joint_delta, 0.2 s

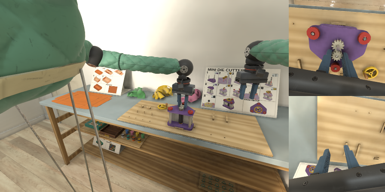R joints 20 60 -28 98 61 -88 2, 686 -567 192, 0 0 -100, -31 95 0, 35. L joints 58 1 -90 81 58 -84 70, 642 -274 123, 1 0 -100, 20 98 0, 26. Torso joints 945. Base. Camera -77 -389 458, 84 41 -36, 42 -91 -5

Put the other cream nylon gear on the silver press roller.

L499500500499500500499515 B500500500
